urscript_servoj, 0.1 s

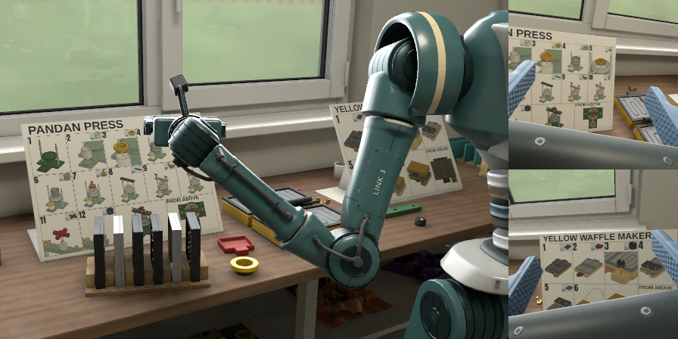R joints 19 76 -22 135 13 -26 -123, 488 -221 393, 89 44 -7, 45 -88 13, 110. L joints -15 15 85 117 97 -79 129, 255 560 321, 100 -3 -7, -3 -100 -4, 109. Torso joints 472. Base. Camera -841 688 563, 93 -23 -29, -23 -97 3
servoj([0.3246, 1.3237, -0.3917, 2.3642, 0.2318, -0.4507, -2.1478]) # right
rq_move(0) # right
servoj([-0.2625, 0.2693, 1.4812, 2.0382, 1.6889, -1.3842, 2.2450]) # left
rq_move(2) # left
set_torso([0.472])
set_base([0.000, 0.000, 0.0000])

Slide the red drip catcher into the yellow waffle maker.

servoj([0.3248, 1.3237, -0.3917, 2.3651, 0.2319, -0.4515, -2.1479]) # right
servoj([-0.2867, 0.3061, 1.4426, 2.0268, 1.7064, -1.4308, 2.2535]) # left
rq_move(94) # left
